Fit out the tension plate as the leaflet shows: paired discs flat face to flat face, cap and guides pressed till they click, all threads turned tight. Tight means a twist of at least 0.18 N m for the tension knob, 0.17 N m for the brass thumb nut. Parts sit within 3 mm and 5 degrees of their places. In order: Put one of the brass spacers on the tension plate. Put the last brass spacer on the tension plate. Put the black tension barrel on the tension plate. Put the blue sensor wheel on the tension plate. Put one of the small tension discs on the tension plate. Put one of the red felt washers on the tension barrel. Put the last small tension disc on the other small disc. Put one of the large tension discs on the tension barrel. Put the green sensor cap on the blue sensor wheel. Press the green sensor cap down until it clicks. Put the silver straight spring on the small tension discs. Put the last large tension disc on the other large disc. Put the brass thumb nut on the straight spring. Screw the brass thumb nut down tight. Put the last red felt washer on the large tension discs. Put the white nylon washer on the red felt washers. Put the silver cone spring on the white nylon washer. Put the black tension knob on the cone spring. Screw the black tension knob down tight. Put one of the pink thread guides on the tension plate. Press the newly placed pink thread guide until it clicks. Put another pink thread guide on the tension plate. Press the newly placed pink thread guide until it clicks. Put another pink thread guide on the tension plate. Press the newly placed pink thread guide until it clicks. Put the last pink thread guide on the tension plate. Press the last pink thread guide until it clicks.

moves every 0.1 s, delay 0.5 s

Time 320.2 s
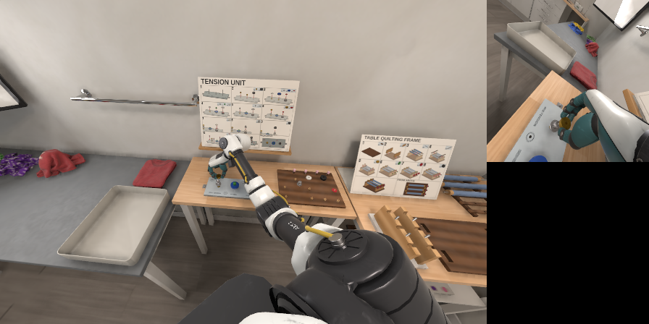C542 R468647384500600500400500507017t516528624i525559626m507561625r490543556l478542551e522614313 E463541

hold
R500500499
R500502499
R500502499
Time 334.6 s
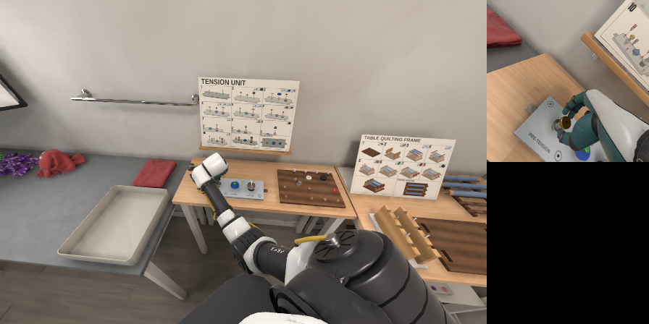C542 R468653384500600500484500599030t515524625i524569625m506569625r490540566l478540559e507625292 E463541

R500497499499474501500
R500498499499491500500t500505500i500496500m500495500
R500498498500498500500t499500500i500496500m500495500
Ri500496500m500495500
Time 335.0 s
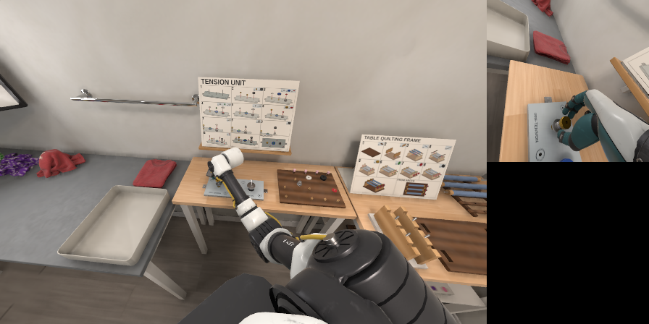C542 R468653384501600501417500555030t515524625i524569625m506569625r490540566l478540559e521621304 E463541

Ri500496501m500499500
R500499499499504500500i500496500m500500499
R501499499499522500500t500503499i500499500m500498499
R500499498500540500500t501510498i499497498m500494498r500500499
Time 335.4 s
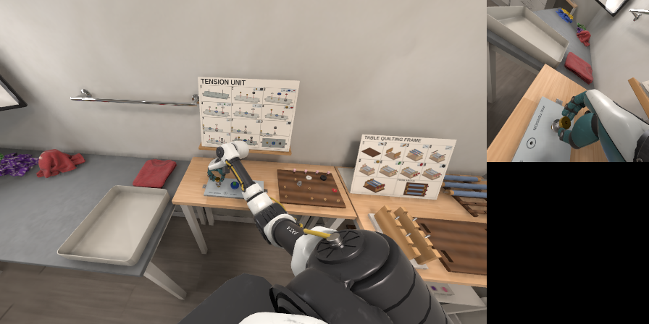C542 R468653384500600500403500525021t515528625i524565625m506564625r490540566l478540559e522618308 E463541

R500499498500547500500t502514496i498495497m500492497r500500497l501500497
R500499498500549500500t502517495i498492497m499490496
R500499499500550500500t503517495i498491497m499489496r500500497
R500498499500549499500t502517495r500500497l501500498
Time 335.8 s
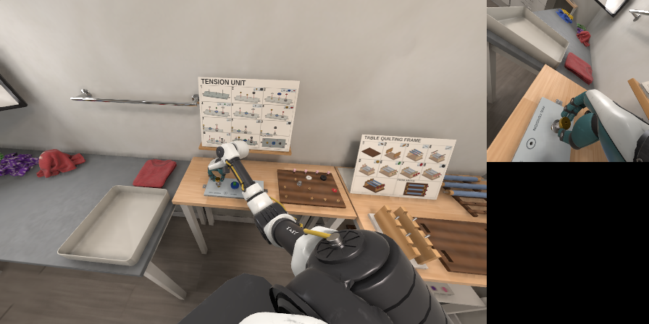C542 R468653384500600500405500531020t515527625i524561626m506563625r490540566l478540559e522620306 E463541

R500498499500549499500m500489496l500501498
R499498498500549499500r500500497l500500498
R500498498500549499500r500500497l500500498
R500499499500549499500
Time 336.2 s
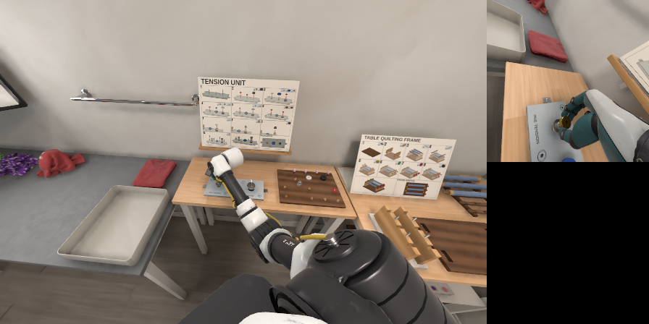C542 R468653384499600499447500585017t515530624i524562625m506562625r490540563l479540556e514626294 E463541

R499499499500549499500r500501497l500501498
R499498498500548499500
R499498498500544499500
R499499499499540500500
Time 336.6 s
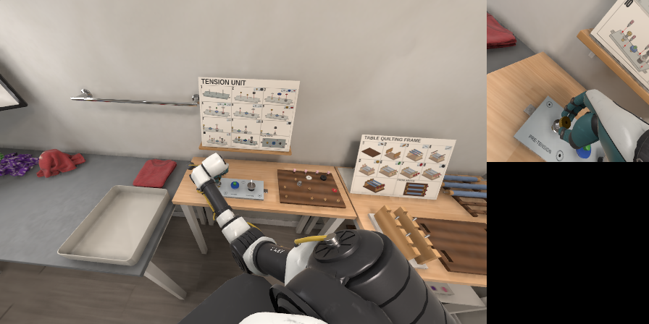C542 R468653384499600500517500599017t515530624i523562625m506561626r490540560l479540554e500622291 E463541

R500498498499530500500t500509498i500496499m500495498
R500498498500514500500t501500500i500501500m500499500
Rt500498500i500502500m500502500
Rt501496500i499504500m500504500
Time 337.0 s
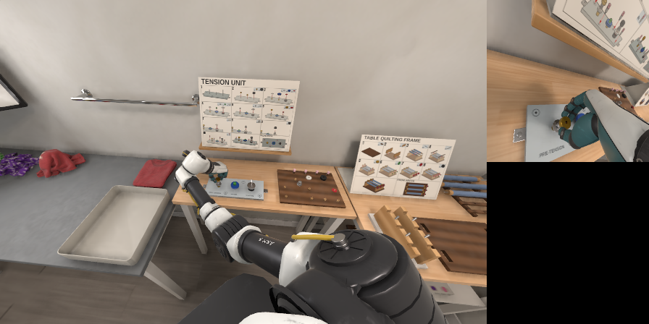C542 R468653384500600501572500569017t515530624i523561625m506561626r490541557l478541552e492613298 E463541

Rt500495500i500506500m500508499r500500502l500500502
Ri500506500r500498503l500499504
Rt500499500i500503500m500504500r500499506l500499503
R500498499500501500500r500500504l501498503
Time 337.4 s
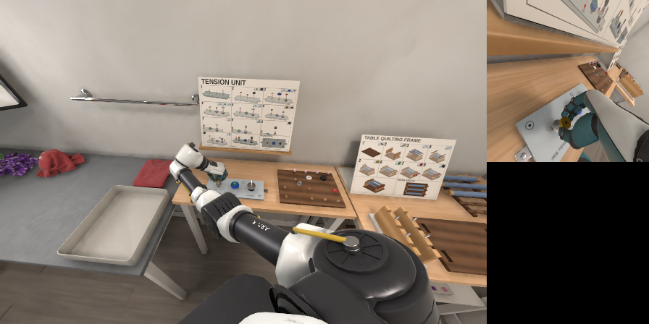C542 R469653384500600500594499533019t515528624i524562625m506562626r490541557l478541552e486601306 E463541

Rm500499500r500500503l501499503
R500497499500492500500r500500502l501499503
R499497499500476500500r500500502l500500502
R500499498500464500500l500500502
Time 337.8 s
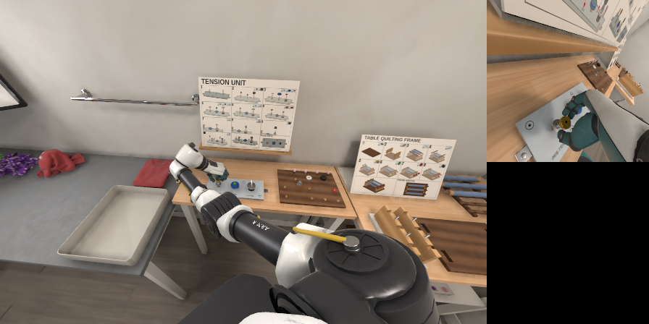C542 R469653384500600500594500534031t515524624i524569625m506570625r490540559l478540554e486601306 E463541

R500499498501457500500r500500502
R501498498501453500500
R501498498500452500500
R500498499500452500500
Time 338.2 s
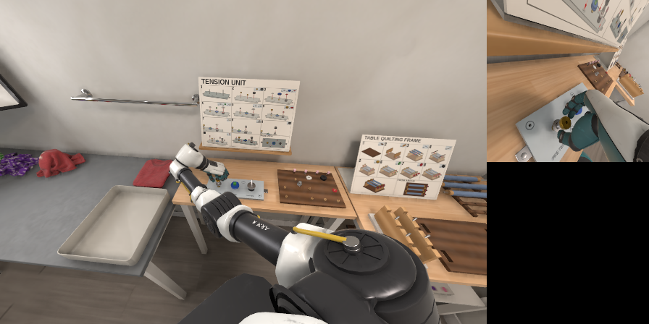C542 R468653384500600500591500542030t515524624i523569625m506569625r491540564l479539558e488606303 E463541

R500498500501452500500
R500498499501452500500
R500498498500451500500
R499498499500450500500
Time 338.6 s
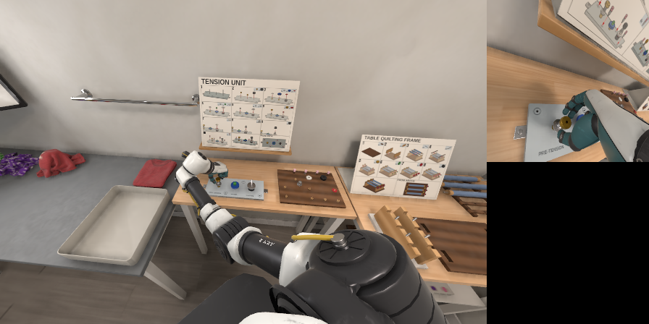C542 R468653384500600500547500588030t515524624i523569625m506569625r491540566l479539559e498620292 E463541

R499499499500451501500
R500498499500451501500
R500498499499452500500
R500498499499455500500t500505500i500496500m500495500
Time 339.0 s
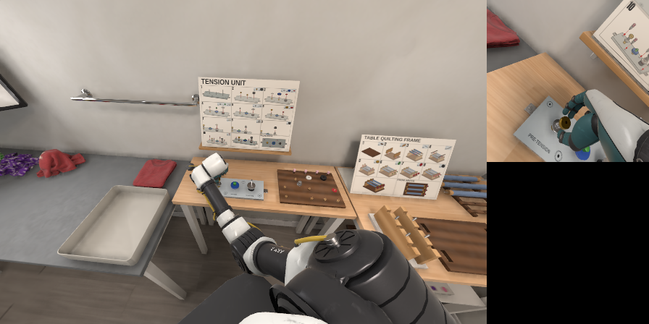C542 R468653384501600500477500597030t515524624i523569625m506569625r491540566l479539560e511626292 E463541

R500497499499471501500
R500497499499489501500t500505500i500496500m500495500
R500498498t499500500i500496500m500495500
Ri500496500m500495500
